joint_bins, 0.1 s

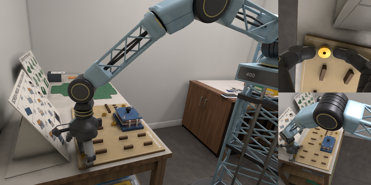R joints 12 74 -15 63 21 45 61, 849 -281 15, 0 0 -100, -4 -100 0, 34, tips 0 -30 158, 30 124 157, 0 27 160, -30 122 159. Torso joints 715. Camera 1022 240 472, -58 -75 -32, -81 58 9

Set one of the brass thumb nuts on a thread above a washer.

128 128 128 128 128 128 128 58 128 129 128 128 128 128 128 128 128 128 128 128 128
